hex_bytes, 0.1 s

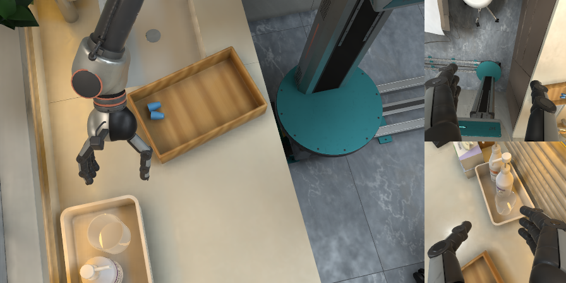R -189 893 239, -2 76 -65, -100 2 5, 88, tips 0 -54 145, 23 52 147, 0 52 147, -23 51 146. L 511 733 268, 0 100 0, -98 0 -22, 126, tips 0 76 145, 23 -74 147, 0 -74 147, -23 -74 147. Camera 1105, 0 95 32, 100 0 0

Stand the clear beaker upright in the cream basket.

7FB7EE7D48008008004CE8008008008008008008008008008008008008007FF800800800800000800800800800800800800800800800800800
